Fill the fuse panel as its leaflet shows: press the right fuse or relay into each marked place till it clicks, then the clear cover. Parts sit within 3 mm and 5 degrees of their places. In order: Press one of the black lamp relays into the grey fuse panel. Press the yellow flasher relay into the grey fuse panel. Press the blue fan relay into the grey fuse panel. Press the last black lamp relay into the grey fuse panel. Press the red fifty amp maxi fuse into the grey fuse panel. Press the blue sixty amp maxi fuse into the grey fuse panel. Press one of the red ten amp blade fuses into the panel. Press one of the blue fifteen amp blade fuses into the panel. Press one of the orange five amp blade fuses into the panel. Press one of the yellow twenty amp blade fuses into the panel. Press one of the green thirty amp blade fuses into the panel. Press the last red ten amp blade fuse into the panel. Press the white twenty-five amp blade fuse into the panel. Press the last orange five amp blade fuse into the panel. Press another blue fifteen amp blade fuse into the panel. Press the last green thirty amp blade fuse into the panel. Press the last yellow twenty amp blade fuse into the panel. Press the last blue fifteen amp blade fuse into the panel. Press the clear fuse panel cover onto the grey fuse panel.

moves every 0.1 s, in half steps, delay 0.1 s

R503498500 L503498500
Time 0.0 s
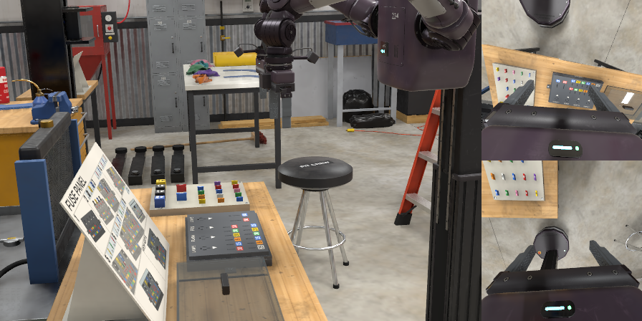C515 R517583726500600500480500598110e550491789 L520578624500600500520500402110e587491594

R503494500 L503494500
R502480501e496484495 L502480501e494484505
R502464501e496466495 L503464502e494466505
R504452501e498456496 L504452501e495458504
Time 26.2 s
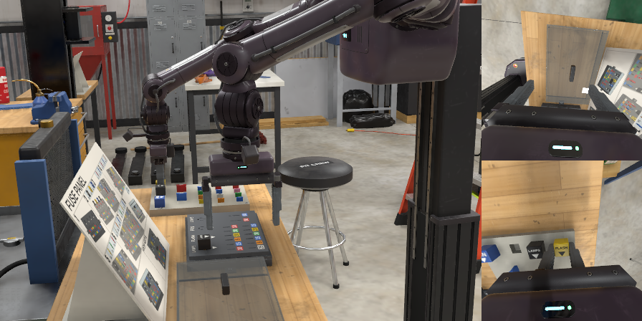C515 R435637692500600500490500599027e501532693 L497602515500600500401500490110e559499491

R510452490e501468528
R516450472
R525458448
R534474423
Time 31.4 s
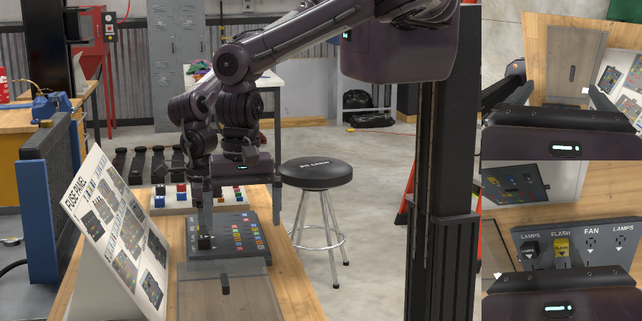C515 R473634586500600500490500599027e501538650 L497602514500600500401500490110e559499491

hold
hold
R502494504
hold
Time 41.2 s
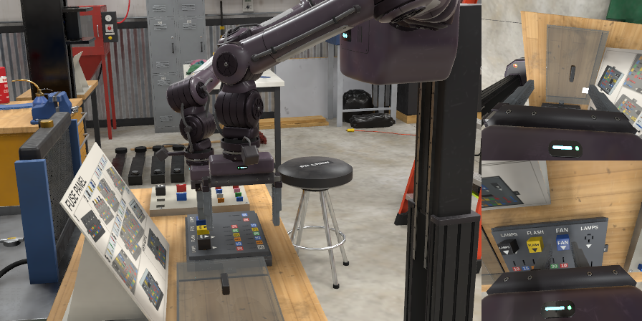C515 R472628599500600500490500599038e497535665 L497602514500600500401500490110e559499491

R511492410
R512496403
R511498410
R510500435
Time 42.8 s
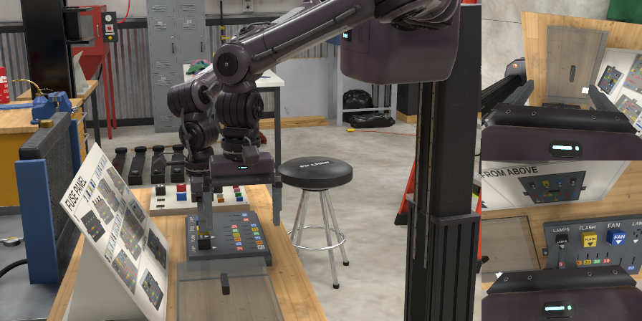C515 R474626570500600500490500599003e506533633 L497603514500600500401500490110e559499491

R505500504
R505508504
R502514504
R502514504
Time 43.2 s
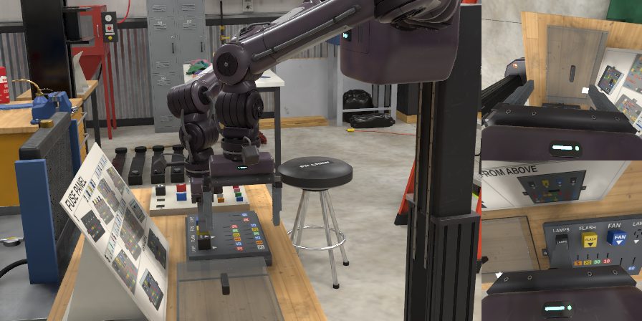C515 R474627570500600500490500599000e506533633 L497603514500600500401500490110e559499491

R505514504
R504516505
R504514505
R504514505
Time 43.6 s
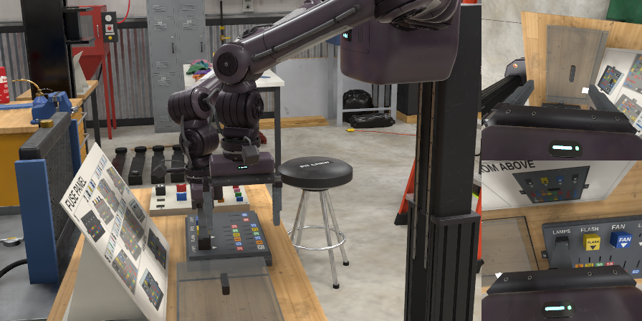C515 R474630570500600500490500599000e508534631 L497602514500600500401500490110e559499491

hold
R504504505
R502492507
R504480505
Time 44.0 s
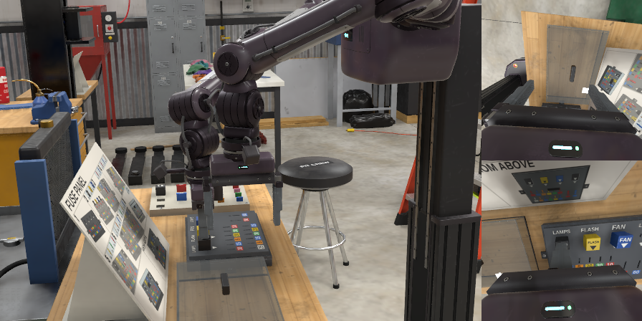C515 R475630570500600500490500599000e508534630 L497603514500600500401500490110e559499491

R505470504
R505478506
hold
hold
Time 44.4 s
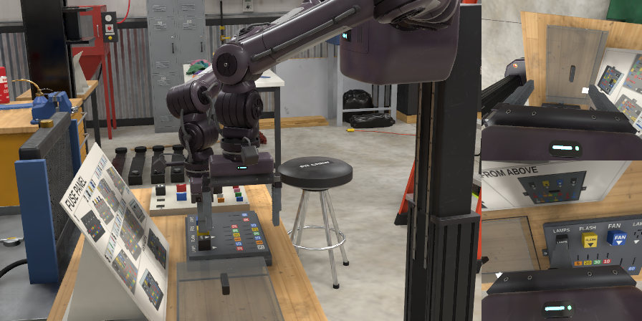C515 R474626570500600500490500599000e506533633 L497602514500600500401500490110e559499491

hold
hold
hold
hold
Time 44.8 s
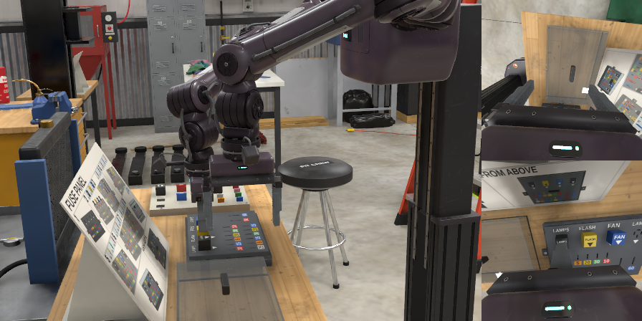C515 R474626570500600500490500599000e506533633 L497603514500600500401500490110e559499491

R502496507
hold
hold
hold
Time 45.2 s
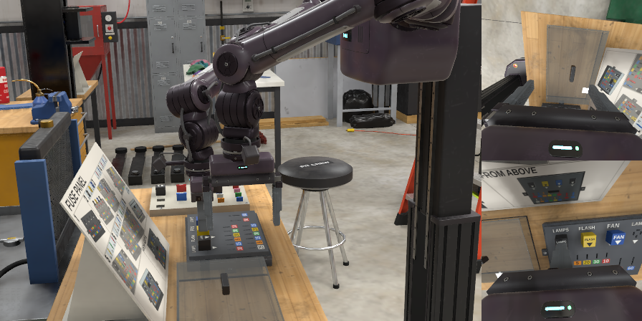C515 R474626570500600500490500599000e506533634 L497602514500600500401500490110e559499491

R505496504500500500540
R505494504
hold
hold
hold
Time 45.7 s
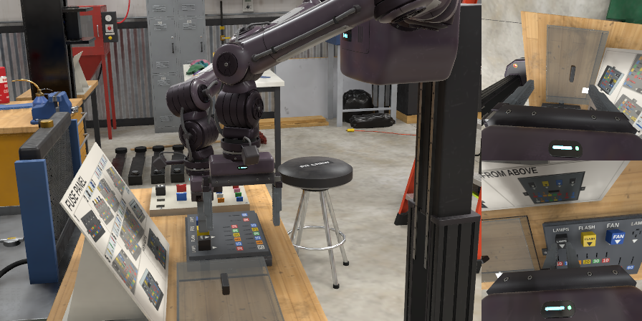C515 R474626570500600500490500599024e506533634 L497602514500600500401500490110e559499491

hold
hold
hold
R496498525e490494513
R489498547
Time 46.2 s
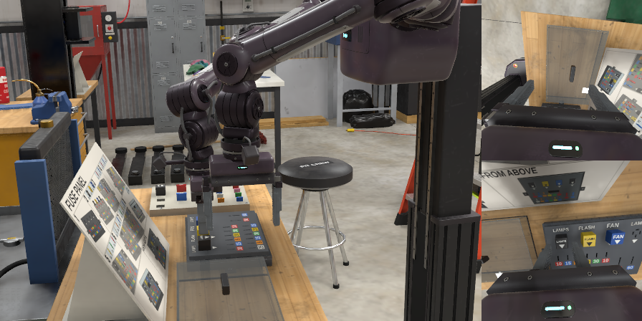C515 R474626571500600500490500599040e506533634 L497603514500600500401500490110e559499491

R478500571500500500497
R473502590498500499497
R469502602
R468502604
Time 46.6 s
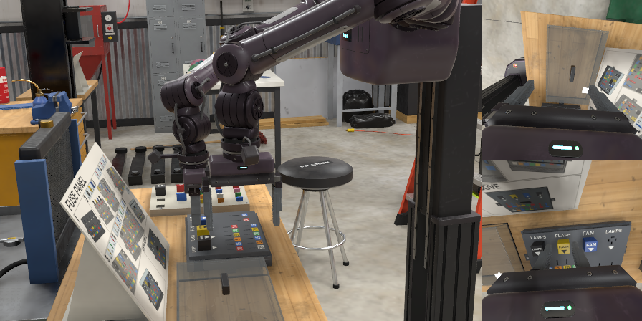C515 R468626587500600500490500599037e499533649 L497603514500600500401500490110e559499491

R466502603e487492573
R466500603
R466500603
R468502604
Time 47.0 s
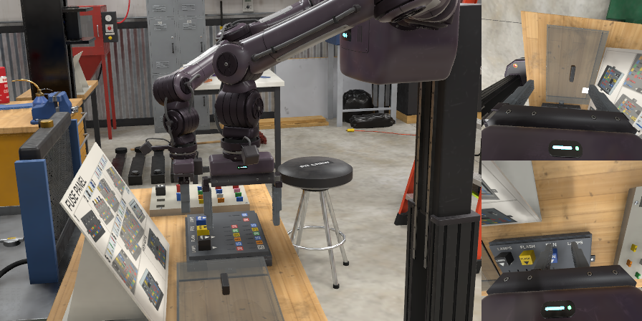C515 R460627610500600500490500599037e496532668 L497602514500600500401500490110e559499491

R466502606
R465502607
R465502604e503486545
R466500603
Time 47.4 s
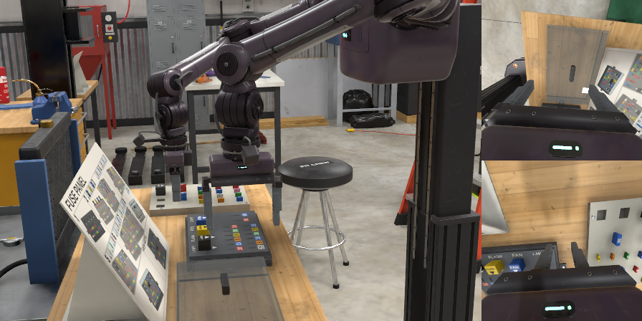C515 R453627633500600499490501599037e498531684 L497602514500600500401500490110e559499491

R466500603
R466502603
R466502603
R466500603
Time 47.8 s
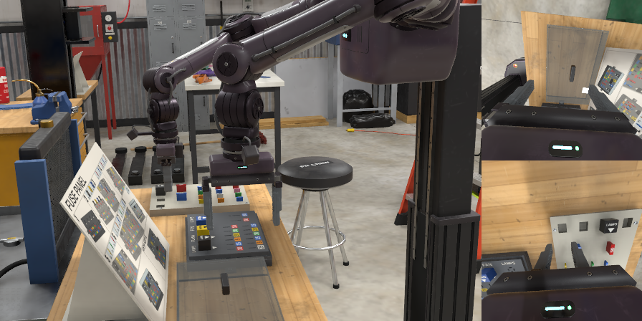C515 R445628656500600499490501599037e500528695 L497602514500600500401500490110e559499491

R468502597
R471506586
R481510564
R492512537
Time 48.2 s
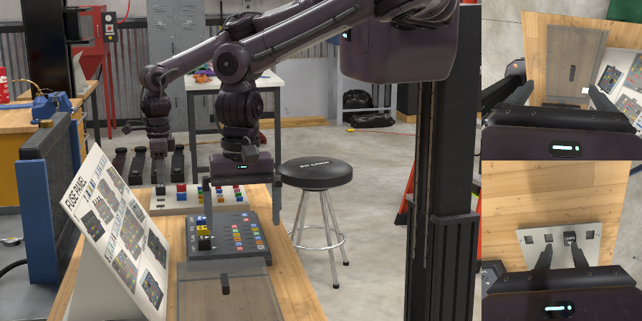C515 R437629677500600499490501599037e501528698 L497602515500600500401500490110e559499491

R498508516502500501500
hold
hold
hold
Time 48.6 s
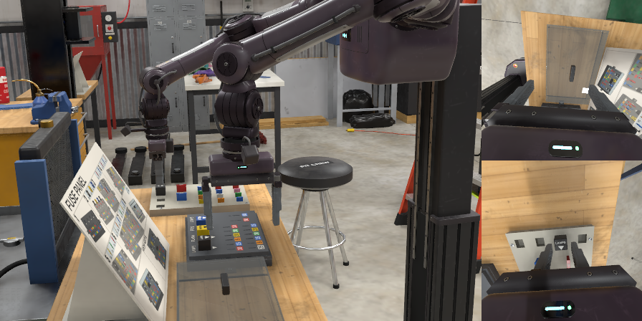C515 R436631680500600500490500599037e501528697 L497602515500600500401500490110e559499491

hold
hold
R504498498
R505498496
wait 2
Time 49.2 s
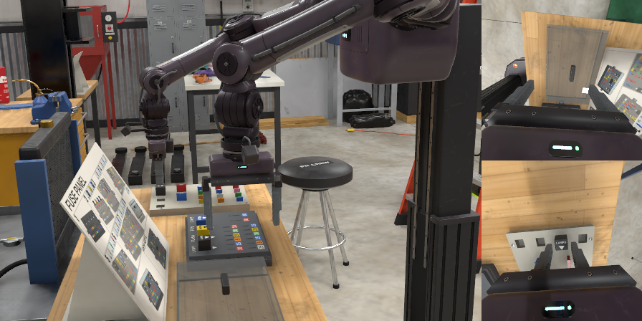C515 R436631679500600500490500599037e501528697 L497602515500600500401500490110e559499491

hold
R503510500
R504522498
R504522498
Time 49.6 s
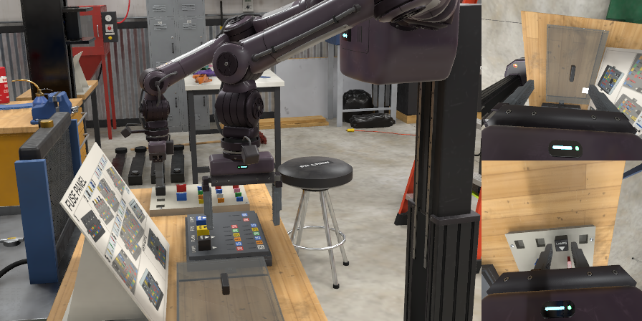C515 R436633679500600500490500599037e501529697 L497602515500600500401500490110e559499491

R503518500
R504514501
R504510501
R504504501
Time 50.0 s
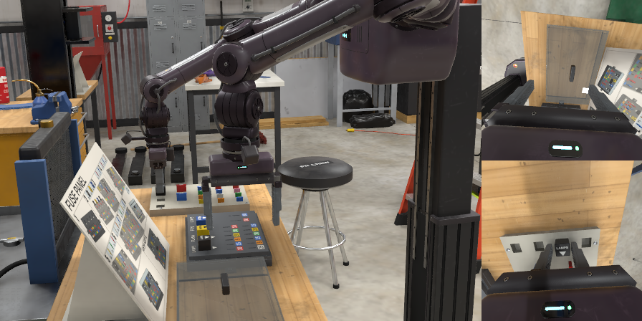C515 R436637679500600500490500599037e501532693 L497602515500600500401500490110e559499491

hold
hold
R504496501500500500463
hold
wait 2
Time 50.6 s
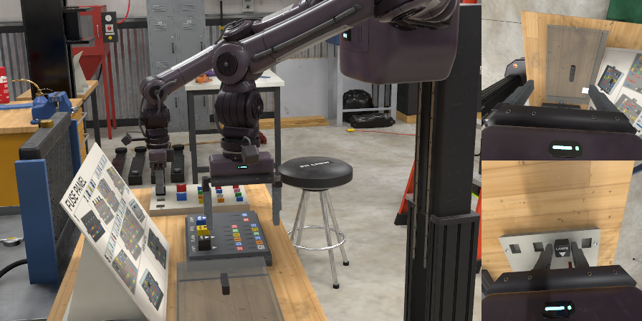C515 R436638679500600500490500599037e500532693 L497602515500600500401500490110e559499491

hold
hold
hold
hold
R504488501
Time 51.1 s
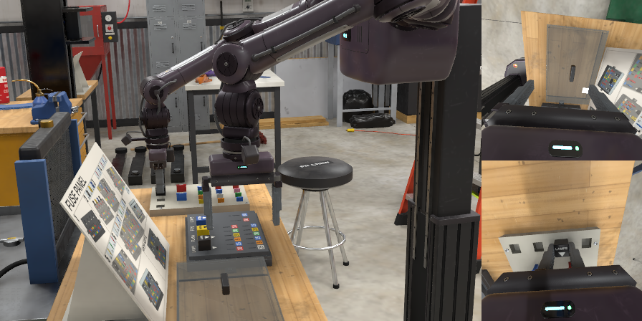C515 R436638679500600500490500599027e500532693 L497602515500600500401500490110e559499491

R504470501e495482506
R513460487e497474518
R526462460
R540470435
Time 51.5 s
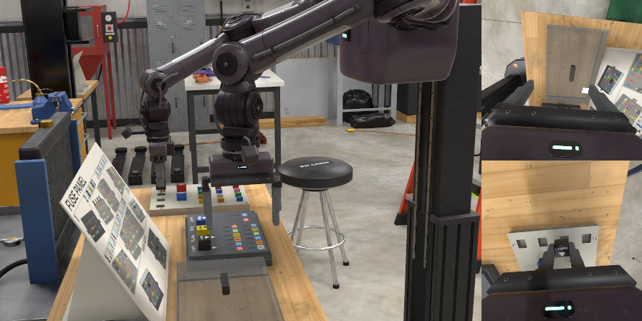C515 R438632677500600500490500599027e501528697 L497602515500600500401500490110e559499491

R549478417
R555486406
R555492403
R553496405
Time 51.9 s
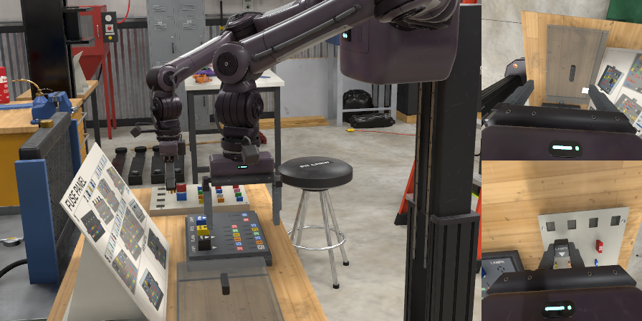C515 R448628657500600500490500599027e502528700 L497602515500600500401500490110e559499491

R555498406e488510463
R555498406e486508456
R553496405
R554498408
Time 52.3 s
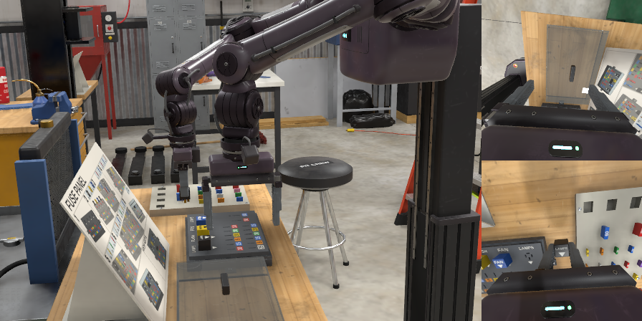C515 R459627636500600500490500599027e500530693 L497602514500600500401500490110e559499491

R550500415
R541506431
R530512455
R516512479
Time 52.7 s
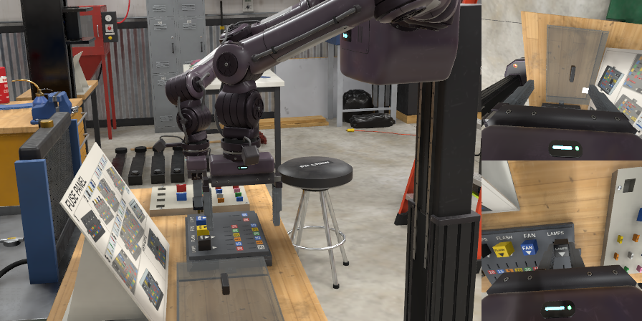C515 R469628618500600500490500599027e498534683 L497603514500600500401500490110e559499491

R506504495
hold
hold
hold
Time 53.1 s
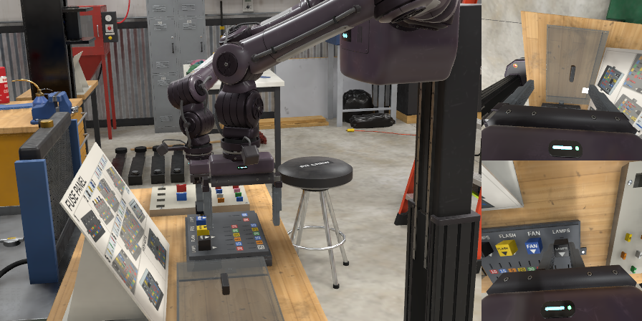C515 R470630616500600500490500599027e498535680 L497602514500600500401500490110e559499491

hold
hold
R499500504
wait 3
R503502502
